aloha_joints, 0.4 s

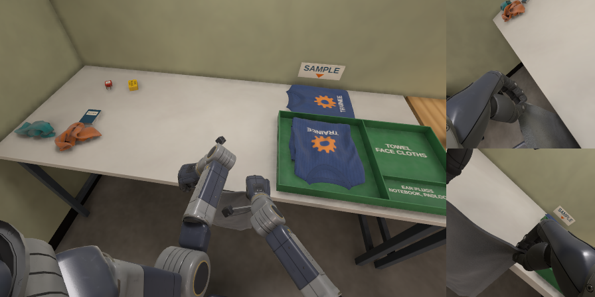R joints 30 9 -69 80 -29 -38 47, 508 -14 83, 31 6 -95, 93 18 31, 0, tips 15 38 125, 20 51 126, 3 49 126, -12 47 122, -28 49 110. L joints -39 31 39 61 -56 -88 93, 507 196 83, 0 -1 -100, -8 -100 1, 0, tips 14 -44 122, 21 -57 125, 4 -57 125, -13 -53 122, -27 -53 109. Torso joints 734. Base. Head 10 50. Camera 105 12 791, 63 11 -77, 17 -98 0
[-0.689, 0.545, 0.684, 1.067, -0.975, -1.528, 1.624, 0.00, 0.014, -0.044, 0.122, 0.021, -0.057, 0.125, 0.004, -0.057, 0.125, -0.013, -0.053, 0.122, -0.027, -0.053, 0.109, 0.525, 0.160, -1.204, 1.402, -0.502, -0.662, 0.825, 0.00, 0.015, 0.038, 0.125, 0.020, 0.051, 0.126, 0.003, 0.049, 0.126, -0.012, 0.047, 0.122, -0.028, 0.049, 0.110, 0.734, 0.000, 0.000, 0.000, 0.174, 0.873]

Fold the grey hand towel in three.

[-0.686, 0.551, 0.683, 1.057, -0.977, -1.526, 1.626, 0.00, 0.018, -0.065, 0.112, 0.020, -0.043, 0.119, 0.005, -0.049, 0.121, -0.012, -0.052, 0.122, -0.027, -0.053, 0.109, 0.523, 0.166, -1.203, 1.398, -0.497, -0.661, 0.827, 0.00, 0.019, 0.068, 0.111, 0.019, 0.032, 0.118, 0.004, 0.042, 0.122, -0.012, 0.047, 0.122, -0.028, 0.049, 0.110, 0.734, 0.051, 0.000, 0.000, 0.174, 0.872]
